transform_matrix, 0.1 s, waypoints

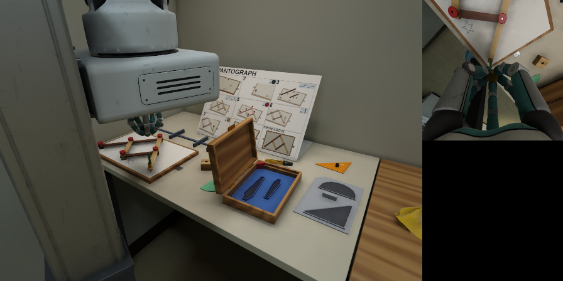R 152 314 948, 0 0 -100, 36 -93 0, 17, tips 0 -17 146, 16 -5 146, 10 13 146, -9 13 146, -16 -5 146. Base. Camera -75 -445 1266, 48 76 -43, 84 -55 -2
matrix: 0.933 0.359 -0.003 0.152 0.359 -0.933 0.002 0.314 -0.002 -0.003 -1.000 0.948; gripper: 0.017; thumb: 0.000 -0.017 0.146; index: 0.016 -0.005 0.146; middle: 0.010 0.013 0.146; ring: -0.009 0.013 0.146; little: -0.016 -0.005 0.146
base: 0.000 0.000 0.000

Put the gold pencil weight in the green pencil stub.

matrix: 0.933 0.359 -0.003 0.142 0.359 -0.933 0.004 0.299 -0.001 -0.005 -1.000 0.922; gripper: 0.003; thumb: 0.000 -0.012 0.143; index: 0.010 -0.004 0.143; middle: 0.006 0.008 0.143; ring: -0.005 0.008 0.143; little: -0.008 -0.003 0.142
